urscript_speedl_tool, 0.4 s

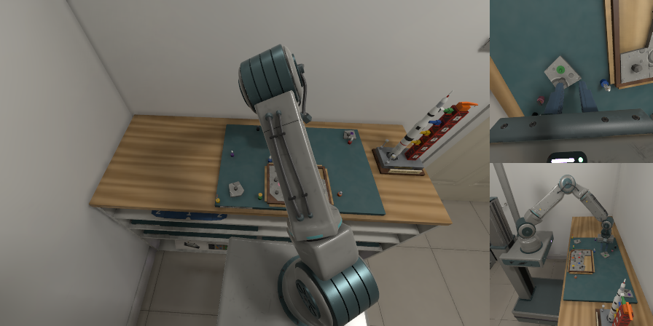R 138 676 590, 0 100 -1, -19 -1 -98, 24. Base. Camera 755, 0 82 57, 100 0 0

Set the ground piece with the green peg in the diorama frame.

speedl(in_tool([-0.005, -0.037, 0.001, 0.00, 0.00, 0.00]), a=5)
rq_move(199)
set_base([0.000, 0.000, 0.000])
